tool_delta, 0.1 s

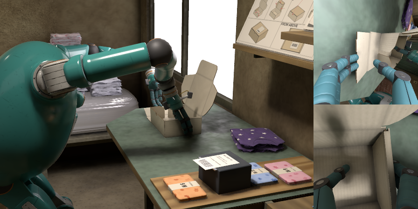R 111 547 1576, 37 93 -1, 24 -10 -96, 74, tips 0 -47 145, 12 45 147, -12 45 147. L 10 521 1872, 22 69 -69, 20 -72 -66, 33, tips 0 26 146, 12 -24 146, -12 -24 147. Base. Camera 571, 0 27 96, 100 0 0

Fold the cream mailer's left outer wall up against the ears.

R494498511497498498519t500481499i500500500m500500500 L501518501499499500489t500500500i500511498m500511497 B500500500
